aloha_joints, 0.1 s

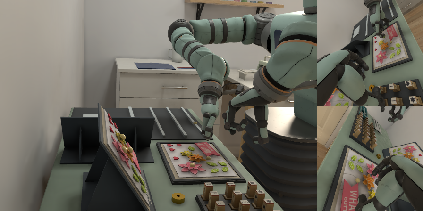R joints 94 27 -89 110 57 -51 72, 389 142 852, 3 12 -99, 41 91 12, 30, tips 13 9 92, 13 67 91, 5 37 62. L joints 62 114 -67 119 150 -50 -47, 398 360 935, 0 0 -100, -47 88 0, 25, tips 13 -13 91, 13 -65 92, 6 -36 63. Torso joints 195. Base. Camera 658 920 1152, -17 -95 -26, -99 16 5
[1.085, 1.990, -1.170, 2.079, 2.621, -0.880, -0.822, 0.32, 0.013, -0.013, 0.091, 0.013, -0.065, 0.092, 0.006, -0.036, 0.063, 1.649, 0.465, -1.561, 1.913, 0.991, -0.883, 1.251, 0.38, 0.013, 0.009, 0.092, 0.013, 0.067, 0.091, 0.005, 0.037, 0.062, 0.195, 0.000, 0.000, 0.000]

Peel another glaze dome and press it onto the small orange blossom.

[1.086, 1.991, -1.169, 2.079, 2.621, -0.881, -0.821, 0.32, 0.013, -0.013, 0.091, 0.013, -0.065, 0.092, 0.006, -0.036, 0.063, 1.630, 0.445, -1.539, 1.953, 0.974, -1.077, 1.486, 0.34, 0.013, 0.010, 0.093, 0.013, 0.065, 0.091, 0.005, 0.036, 0.061, 0.195, 0.000, 0.000, 0.000]
